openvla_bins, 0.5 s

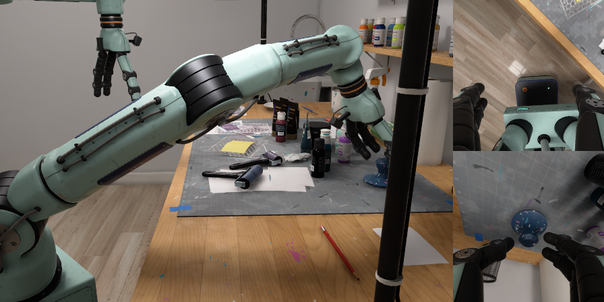R 367 4 972, 48 78 41, -34 -27 90, 51, tips 0 -37 176, 15 36 178, -15 36 178. L -308 -164 1152, 1 96 29, 71 20 -68, 152, tips 0 92 177, 15 -91 178, -15 -91 178. Camera 370, -1 -96 -29

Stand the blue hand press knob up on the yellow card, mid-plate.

137 144 136 128 128 128 93 128 126 129 128 130 128 128 130 128 128 128 128 128 128 128 255 128 128 128 128 128 128 128 128 128
